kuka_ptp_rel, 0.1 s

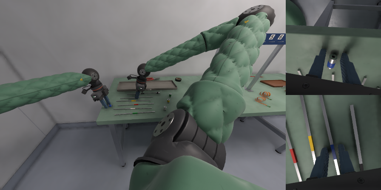R joints 32 124 -50 134 108 -47 -20, 426 -580 814, 21 14 -97, 57 -82 0, 21. L joints 97 -9 -94 87 -70 78 -65, 546 -400 816, -24 -10 -97, 37 -93 0, 30. Torso joints 452. Camera 101 -85 1230, 40 -72 -56, -88 -48 0

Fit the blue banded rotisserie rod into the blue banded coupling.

R: GRIP(0.0)
L: GRIP(0.0)
